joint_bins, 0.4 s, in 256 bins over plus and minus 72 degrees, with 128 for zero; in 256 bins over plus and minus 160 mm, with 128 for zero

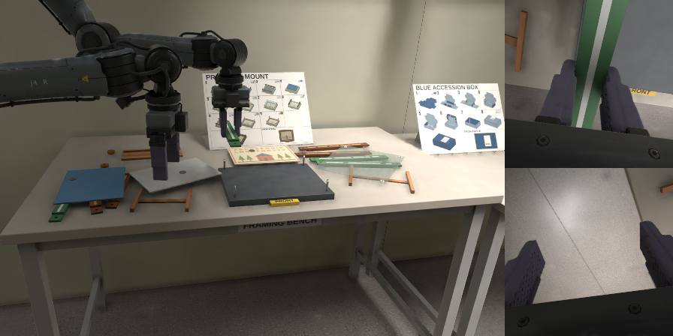R joints 16 -6 -20 83 -3 -100 23, 497 -68 180, 0 0 -100, 0 100 0, 94. L joints 33 -2 -1 60 -25 -93 -49, 604 195 181, 0 0 -100, 97 25 0, 27. Torso joints 649. Base. Camera 709 -833 485, -4 93 -37, 100 5 3

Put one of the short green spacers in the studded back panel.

128 128 128 128 128 128 128 255 128 128 128 128 128 128 128 2 99 128 128 128
